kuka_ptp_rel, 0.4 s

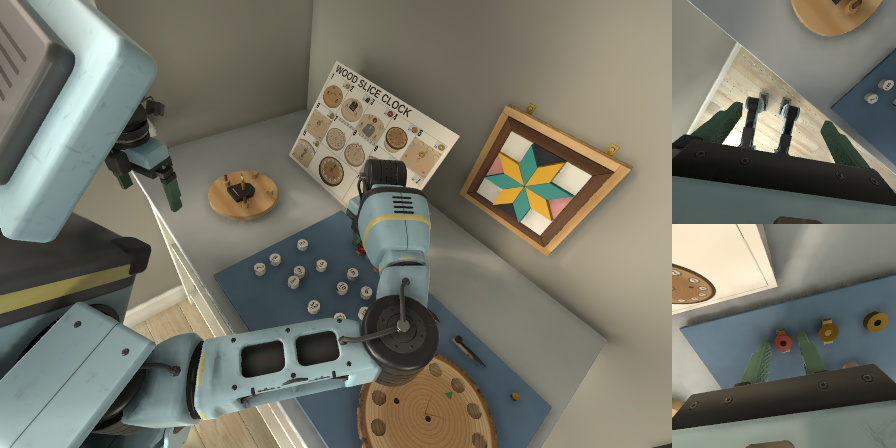R joints 137 61 -94 89 -85 95 -125, 566 -411 28, 0 0 -100, -45 -89 0, 38. L joints 148 10 -76 107 -65 100 -78, 370 -17 161, 0 0 -100, 0 -100 0, 110. Torso joints 226. Base. Camera 62 -487 624, 66 20 -73, 41 -91 12

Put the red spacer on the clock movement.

R: PTP_REL {A1 -0.09, A2 0.00, A3 0.00, A4 -0.04, A5 -0.01, A6 -0.07, A7 -0.01}
R: GRIP(0.1)
